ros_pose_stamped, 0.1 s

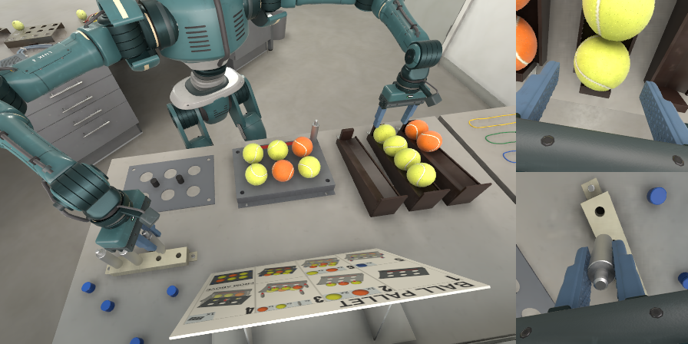R 462 -402 119, 9 12 -99, 80 -61 0, 21. L 521 349 103, 0 0 -100, -45 -89 1, 79. Base. Camera 791 -307 626, -53 31 -79, 57 82 -6
right_pose: {position: {x: 0.4623, y: -0.4019, z: 0.1188}, orientation: {x: -0.894, y: -0.443, z: -0.068, w: 0.031}}
right_gripper: {position: 0.0210}
left_pose: {position: {x: 0.5210, y: 0.3489, z: 0.1027}, orientation: {x: 0.972, y: -0.234, z: 0.000, w: 0.003}}
left_gripper: {position: 0.0795}
base: {forward: 0.0000, left: 0.0000, turn_left: 0.000}

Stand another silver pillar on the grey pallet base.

right_pose: {position: {x: 0.4703, y: -0.3551, z: 0.1248}, orientation: {x: -0.893, y: -0.443, z: -0.067, w: 0.031}}
right_gripper: {position: 0.0001}
left_pose: {position: {x: 0.5211, y: 0.3491, z: 0.1023}, orientation: {x: 0.972, y: -0.234, z: 0.000, w: 0.003}}
base: {forward: -0.0001, left: 0.0001, turn_left: 0.000}
